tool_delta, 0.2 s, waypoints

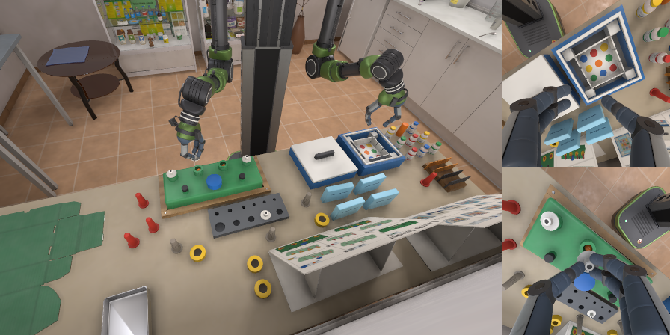R -184 643 575, 0 100 0, 50 0 87, 5, tips 0 -10 145, 12 14 146, -12 11 147. L 531 597 734, 0 100 0, 96 0 -28, 44, tips 0 31 145, 12 -30 147, -12 -30 147. Base. Camera 814, 3 78 63, 100 -4 0

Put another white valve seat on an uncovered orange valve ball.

R499499524500500500495t500506497i500494498m500495498 L500500500500500500501t500500500i500500500m500500500 B500500500
